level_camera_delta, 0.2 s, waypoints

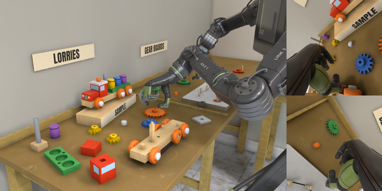R 230 370 1273, 18 97 17, -88 8 46, 18, tips 17 24 107, 17 70 108, 6 43 74, -10 40 66, -22 39 59. L 36 357 871, -16 95 -28, 99 13 -10, 17, tips 17 -24 106, 17 -70 108, 6 -43 74, -10 -40 66, -22 -39 59. Base. Camera 1244, 0 34 94, 100 -1 0

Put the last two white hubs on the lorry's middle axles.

R525500556514525492501t500500500i500499501m500500500r500500500l501500499 L476501511486513499500t500500500i500500500m500500500r500501499l501501500 B500500500
